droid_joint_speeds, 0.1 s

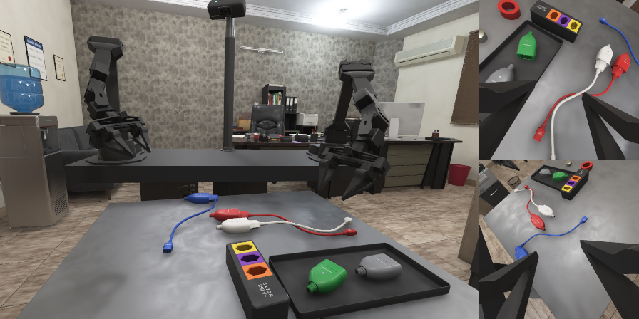R joints 13 -3 134 65 37 85, 388 -283 194, 31 63 -71, 86 -50 -7, 56. L joints 20 32 90 44 41 103, 537 194 129, 20 -56 -80, -93 -37 3, 62. Camera 994 -90 296, -97 13 -20, 12 99 3

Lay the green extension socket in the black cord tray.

[0.00, 0.00, 0.00, 0.00, 0.00, 0.00, 0.15, -0.08, -0.65, 0.89, 0.28, -0.02, -0.53, 0.06]
